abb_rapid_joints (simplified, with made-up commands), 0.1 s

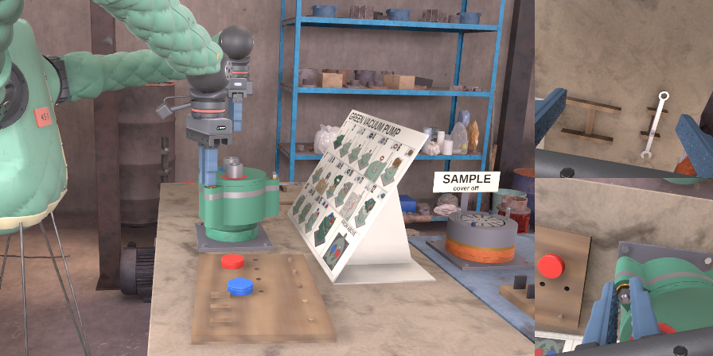R joints -37 125 38 138 105 -67 42, 520 -267 148, 0 0 -100, -41 91 0, 13. L joints 99 46 -85 126 -79 96 -96, 593 120 207, 0 0 -100, -6 100 0, 110. Torso joints 548. Camera 508 -1324 389, 12 97 -22, 99 -11 3
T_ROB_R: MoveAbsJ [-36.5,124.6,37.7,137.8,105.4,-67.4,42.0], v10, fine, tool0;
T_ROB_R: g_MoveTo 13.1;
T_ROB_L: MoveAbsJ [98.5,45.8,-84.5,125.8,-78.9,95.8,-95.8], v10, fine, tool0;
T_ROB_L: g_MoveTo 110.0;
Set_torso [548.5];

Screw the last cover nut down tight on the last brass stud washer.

T_ROB_R: MoveAbsJ [-34.8,126.3,35.6,137.8,106.5,-65.6,65.0], v100, fine, tool0;
T_ROB_R: g_MoveTo 23.1;
T_ROB_L: MoveAbsJ [98.6,45.8,-84.5,125.8,-78.8,95.8,-95.8], v10, fine, tool0;
Set_torso [547.5];
